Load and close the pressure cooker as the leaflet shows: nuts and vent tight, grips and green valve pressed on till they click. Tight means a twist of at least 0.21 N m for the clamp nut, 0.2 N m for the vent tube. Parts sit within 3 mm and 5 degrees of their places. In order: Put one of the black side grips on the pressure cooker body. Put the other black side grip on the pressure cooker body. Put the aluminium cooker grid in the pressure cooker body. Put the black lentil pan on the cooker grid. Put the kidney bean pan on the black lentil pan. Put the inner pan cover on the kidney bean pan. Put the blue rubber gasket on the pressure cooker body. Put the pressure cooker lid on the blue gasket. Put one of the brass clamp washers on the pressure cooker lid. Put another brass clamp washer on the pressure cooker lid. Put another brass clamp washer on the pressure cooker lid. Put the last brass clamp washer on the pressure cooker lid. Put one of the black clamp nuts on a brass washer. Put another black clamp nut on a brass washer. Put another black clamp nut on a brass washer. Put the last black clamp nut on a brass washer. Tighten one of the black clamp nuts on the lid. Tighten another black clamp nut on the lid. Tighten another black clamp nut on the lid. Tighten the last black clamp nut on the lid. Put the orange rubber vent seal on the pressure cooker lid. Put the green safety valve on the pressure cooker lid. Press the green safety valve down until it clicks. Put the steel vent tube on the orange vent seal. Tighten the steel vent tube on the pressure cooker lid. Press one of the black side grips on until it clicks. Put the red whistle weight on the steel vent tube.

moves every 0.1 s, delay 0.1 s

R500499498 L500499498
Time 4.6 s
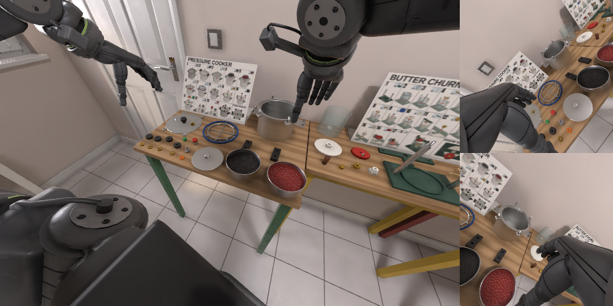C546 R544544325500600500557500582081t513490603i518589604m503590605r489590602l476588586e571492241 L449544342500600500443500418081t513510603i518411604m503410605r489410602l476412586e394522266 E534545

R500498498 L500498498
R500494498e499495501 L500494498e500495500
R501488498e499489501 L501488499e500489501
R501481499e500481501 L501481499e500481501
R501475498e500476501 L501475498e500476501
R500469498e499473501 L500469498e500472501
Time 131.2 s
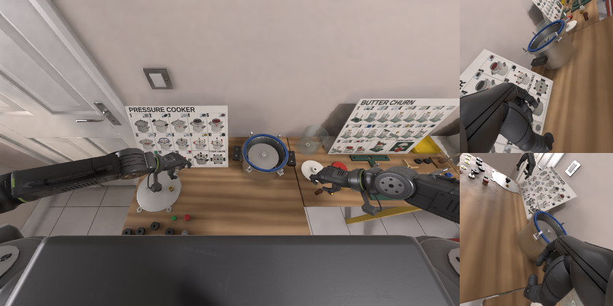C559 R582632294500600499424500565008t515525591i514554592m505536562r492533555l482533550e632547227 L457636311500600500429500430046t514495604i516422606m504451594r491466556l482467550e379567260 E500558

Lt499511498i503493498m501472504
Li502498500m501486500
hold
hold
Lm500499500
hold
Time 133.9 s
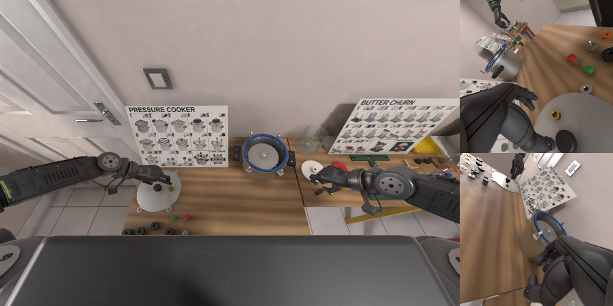C559 R582631294500600499424500565008t515525591i514554592m505536562r492533555l482533550e632547227 L428655307500600507400500496061t512494605i520413605m505428605r492466555l482467550e378565255 E500558

L487513497t500500499i500503501
Lt500499500i500508500
L498502499i500511500
L499500499500500501500
Lt500499500i500497500m500501500
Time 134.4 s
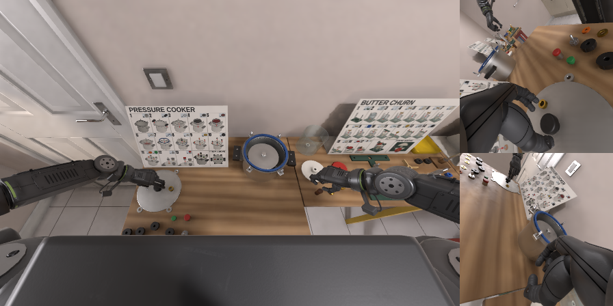C559 R582631294500600499424501565008t515525591i514554592m505536562r492533555l482533550e632547227 L422660306501600508400501501053t513492605i520423606m505430605r492466555l482467550e378567255 E500558

Lt500493499i500498500m500503499l500500499
Lt500501500i500501500m500499500l501500500
L501504499t500502500i500506499m500499500
L501512499i500506499l500500501
L502519499i500504500
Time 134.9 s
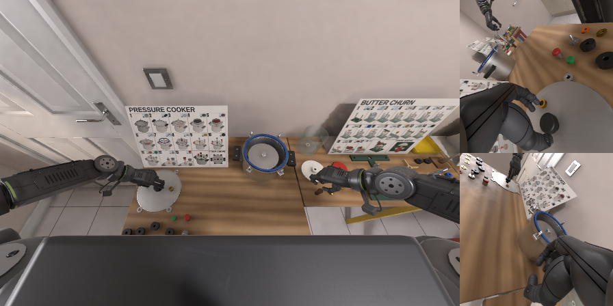C559 R582631294500600499424500565008t515525591i514554592m505536562r492533555l482533550e632547227 L422660306500600508400500501050t513490604i520426606m505430605r492466555l482467550e378567255 E500558

L501524499
L501523499e507512512
L501518499e505508508
L500511499
hold
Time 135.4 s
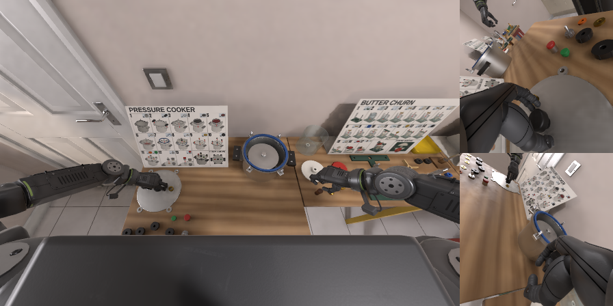C559 R582632294500600499424501565008t515525591i514554592m505536562r492533555l482533550e632547227 L423669306500600508400500501049t513491604i520430606m505430605r492466555l482467550e380572259 E500558

L500502499
hold
Lt500495500i500504500m500505500
hold
Li500504500m500505500
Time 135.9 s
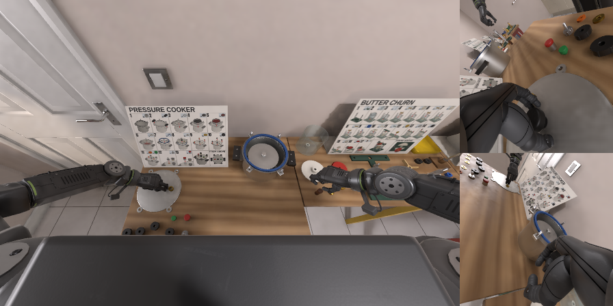C559 R582631294500600499424500565008t515525591i514554592m505536562r492533555l482533550e632547227 L423670306500600508400500501045t513489604i520431606m505433605r492466555l482467550e381572259 E500558

Lt500496500i500505500m500505500
Lt500496500i500505500m500505500
Lt500496500i500505500m500505500
Lt500496500i500506500m500505500
Lt500496500i500506500m500505500
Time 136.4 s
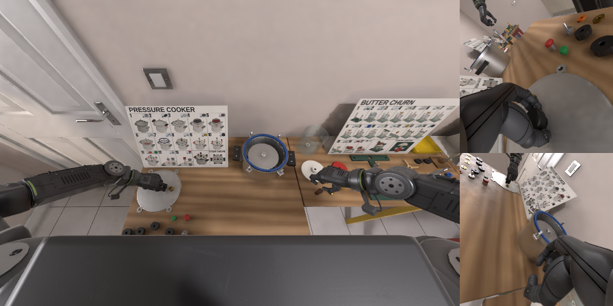C559 R582632294500600499424500565008t515525591i514554592m505536562r492533555l482533550e632547227 L423670306500600508400500501032t513483605i520436606m505440605r492466555l482467550e381572259 E500558

Lt500496500i500507500m500505500
Lt500496500i500507499m500505500
Lt500501500i500507499m500505500
Li500506500m500505500
Li500504500m500500499
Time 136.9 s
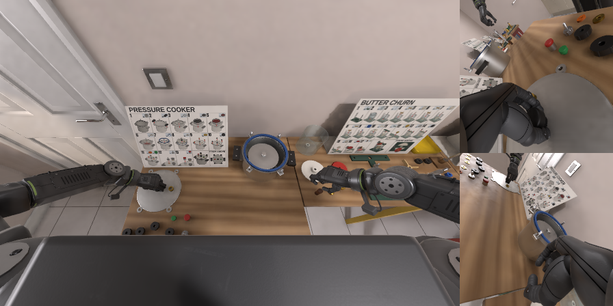C559 R582631294500600499424500565008t515525591i514554592m505536562r492533555l482533550e632547227 L423670306500600508400500501023t513481605i520445605m505446606r492466555l482467550e381572259 E500558

Lt500498500i500501500m500502499
Lt500493499i500502499m500504499l501500499
Lt501488497i499504498m500507498r500500498l501500498
Lt501485497i499507498m499508497
Lt500487497r500500497l501500498
Lm499509496l501500498
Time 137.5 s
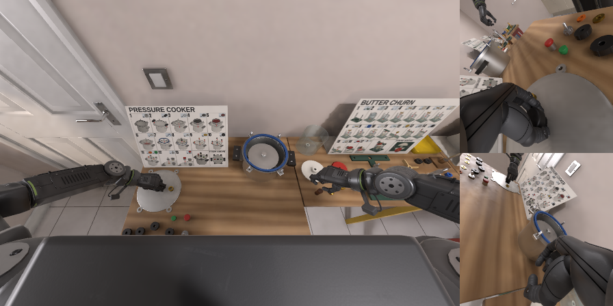C559 R582631294500600499424500565008t515525591i514554592m505536562r492533555l482533550e632547227 L423670306500600508400500501019t513479604i520447605m505448606r492466554l482467549e381572259 E500558

Lr500500498
Lr500500498l500500498
hold
Lr500500498l500500498
hold
Lr500499498l500499498
hold
L500499500
hold
Lr500499499l500499499
L500499500
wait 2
